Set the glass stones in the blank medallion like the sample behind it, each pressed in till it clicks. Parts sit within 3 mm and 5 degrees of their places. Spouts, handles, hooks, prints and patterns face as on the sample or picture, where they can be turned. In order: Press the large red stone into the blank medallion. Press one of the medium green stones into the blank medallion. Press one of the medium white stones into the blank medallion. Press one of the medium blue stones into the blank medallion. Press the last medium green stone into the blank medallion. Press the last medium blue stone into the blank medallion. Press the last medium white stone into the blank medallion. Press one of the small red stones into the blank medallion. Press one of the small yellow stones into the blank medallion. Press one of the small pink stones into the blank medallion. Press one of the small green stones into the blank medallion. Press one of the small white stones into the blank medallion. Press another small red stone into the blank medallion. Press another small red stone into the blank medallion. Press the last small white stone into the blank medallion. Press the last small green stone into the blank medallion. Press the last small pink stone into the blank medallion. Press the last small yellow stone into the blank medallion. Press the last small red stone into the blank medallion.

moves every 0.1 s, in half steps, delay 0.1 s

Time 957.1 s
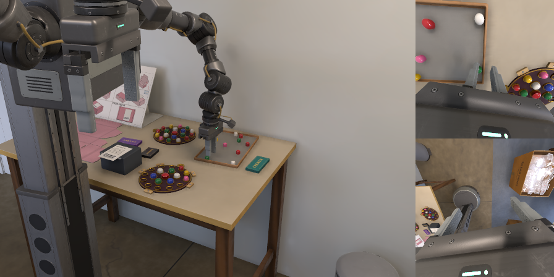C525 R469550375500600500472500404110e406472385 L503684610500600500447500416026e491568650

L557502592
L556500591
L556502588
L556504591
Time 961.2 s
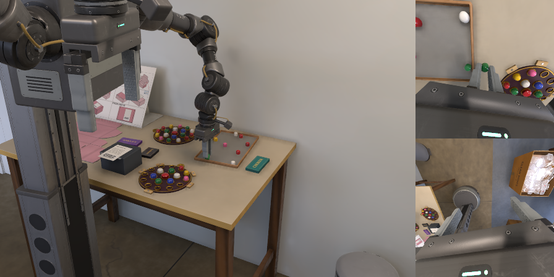C525 R469549375500600500472500404110e406472385 L496682598500600500447500415016e492570648

L445502411
L445504411
L444506409
L448506414e537558408
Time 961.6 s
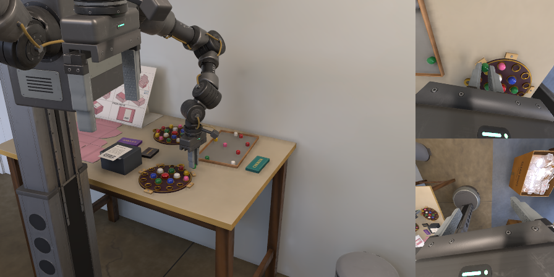C525 R469549375500600500472500404110e406472385 L484683579500600500447500415016e499582636

L453506425
L463506440
L475506461
L485504481
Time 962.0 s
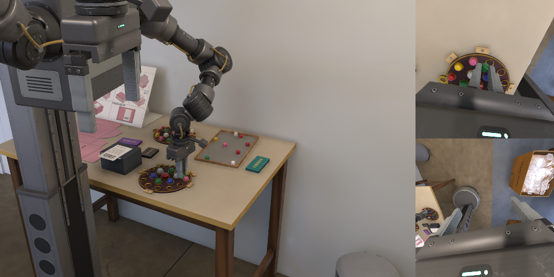C525 R469550374500600500472500404110e406472385 L474684564500600500446500416016e505594618

L492502493
hold
hold
hold
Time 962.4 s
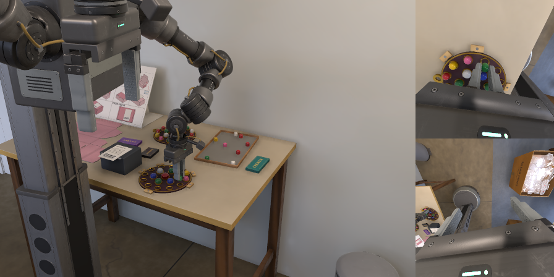C525 R469549375500600500472500404110e406472385 L473685562500600500447500415016e505596614

L500516500
L500530500
L501530502
L501524502
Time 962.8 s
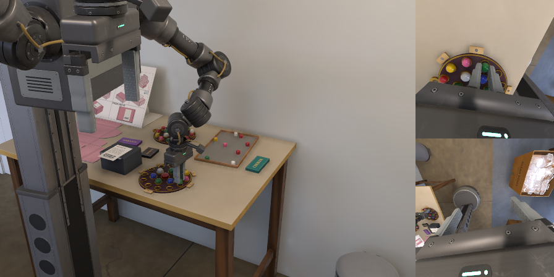C525 R469550375500600500472500404110e406472385 L473689562500600500447500415016e504597615

L500518500
L500516500
hold
hold
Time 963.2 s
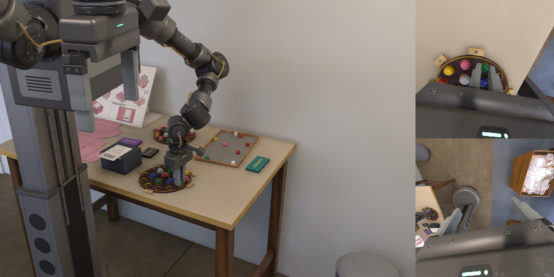C525 R468550374500600500472500404110e406472385 L473691562500600500446500416016e502598616

hold
hold
L500508500
L500500500500500500510
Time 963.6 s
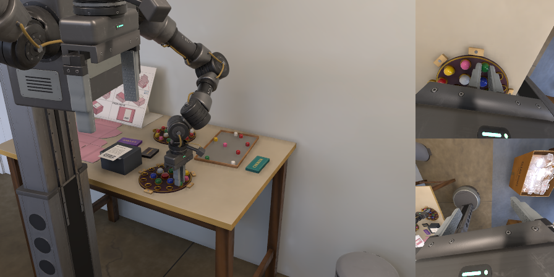C525 R468550375500600500472500404110e406472385 L473691562500600500446500416016e502598616

hold
hold
hold
L500498500
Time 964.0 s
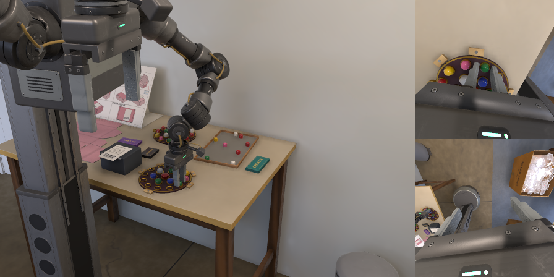C525 R469549375500600500472500404110e406472385 L473691562500600500446500416026e502598615

hold
hold
hold
L501482502
L507468505
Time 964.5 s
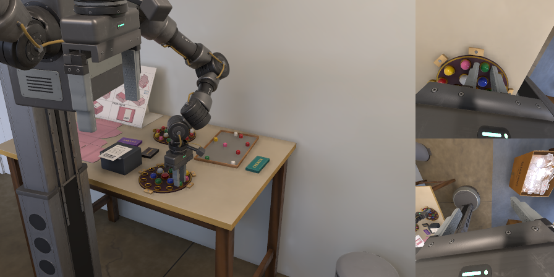C525 R469549375500600500472500404110e406472385 L473691562500600500446500416026e502598615

L529470523
L553480545
L573488560
L580494567
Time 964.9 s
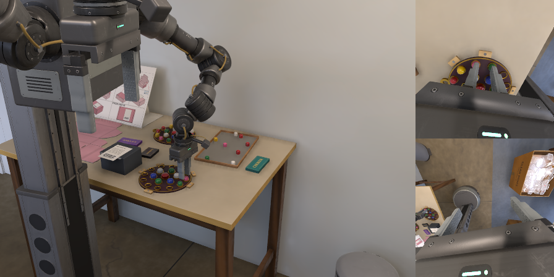C525 R469550374500600500472500404110e406472385 L479685567501600500446500416026e504592621

L582496565
L579498565e493450546
L581500564
L581502564
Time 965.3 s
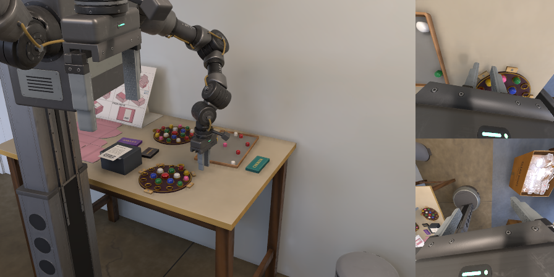C525 R469549375500600500472500404110e406472385 L497684582500600500446500416026e502580634

L582504565
L579506565
L567508556
L553510545
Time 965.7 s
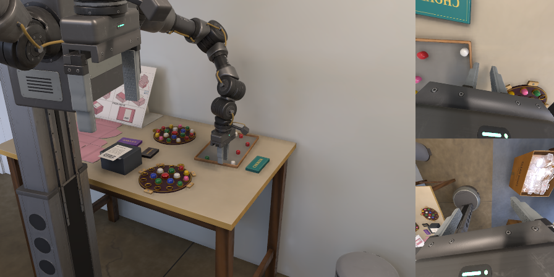C525 R469549375500600500472500404110e406472385 L515685595500600500446500416026e500574640

L534508527
L521504514
hold
L501500502
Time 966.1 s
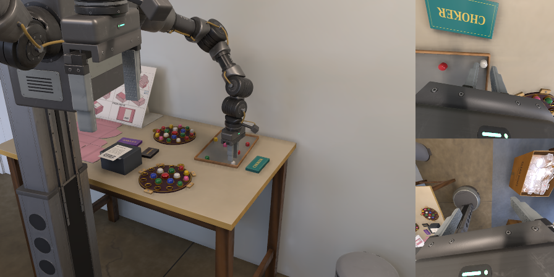C525 R469549375500600500472500404110e406472385 L523686602500600500446500416026e501573640

hold
hold
hold
L498514501
L497526502
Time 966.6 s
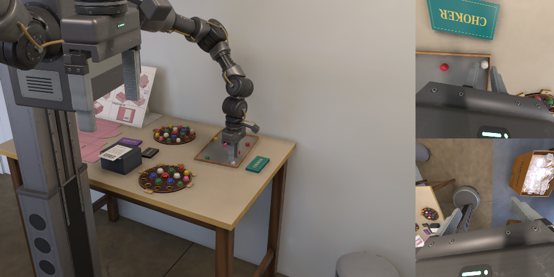C525 R469549375500600500472500404110e406472385 L523686603500600500446500416026e501573640

L496522501
L499512498
hold
L500500500
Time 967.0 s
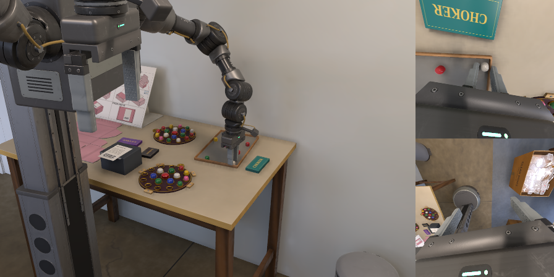C525 R469549375500600500472500404110e406472385 L523691603500600500447500416026e501575639

L498500501500500500474
L500500500
hold
hold
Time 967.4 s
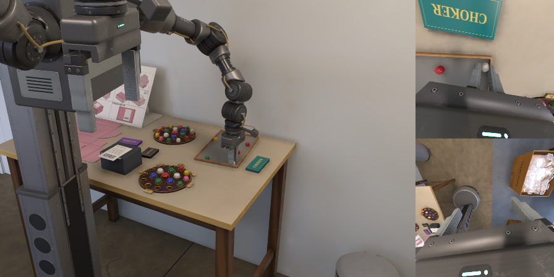C525 R469550375500600500472500404110e406472385 L523691603500600500446500416016e501576639

hold
hold
L498476501
L493456495
L470460475
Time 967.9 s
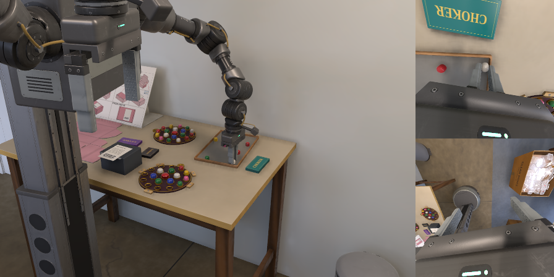C525 R469550375500600500472500404110e406472385 L523688603501600500446500416016e500574639

L443476456
L428486444e505506491
L422492437
L421496435
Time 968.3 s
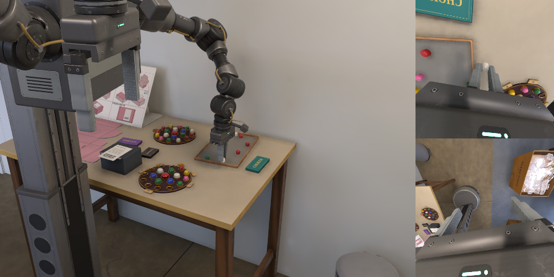C525 R469549375500600500472500404110e406472385 L510682593501600500446500416016e500573641

L419498436
L419500436
L417502436
L418502437
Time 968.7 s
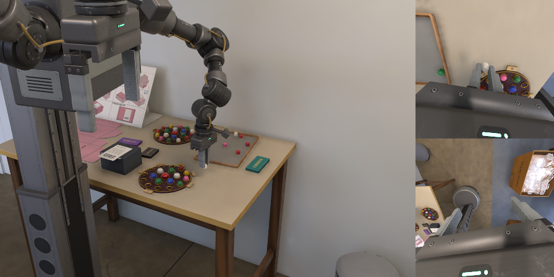C525 R469549375500600500472500404110e406472385 L493682579500600500446500416016e502580634

L419502436
L421504435
L422508437501500502500e514560405
L431508445e511552407
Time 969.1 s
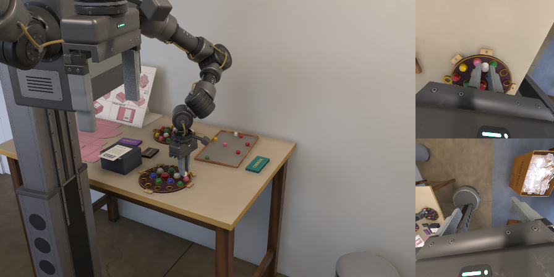C525 R469549375500600500472500404110e406472385 L475683565500600500446500416016e504592620

L447508458e502542425
L463506473e499530450
L480504488e499516473
L493502495
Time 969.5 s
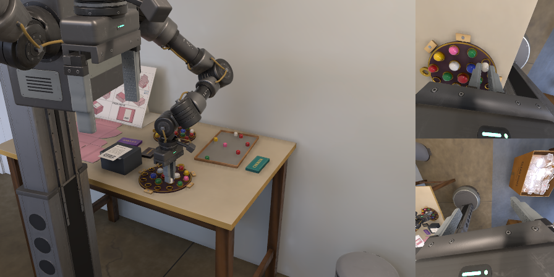C525 R469550374500600500472500404110e406472385 L465684557500600500446500416016e505601604

L499502498
hold
hold
L501516502
